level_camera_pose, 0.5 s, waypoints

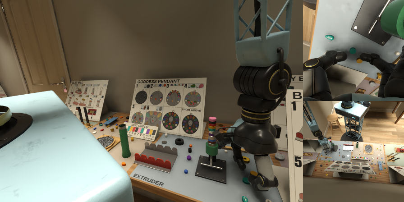R 251 336 343, 1 100 3, 5 -3 100, 31, tips 0 -28 158, 30 124 157, 0 26 160, -30 125 157. Camera 1141, -2 26 97, 100 8 0
R563584336501600503505497600031t500500500i500500500m500500500r500500500

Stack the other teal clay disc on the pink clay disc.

R563589336501600503505497600031t500500499
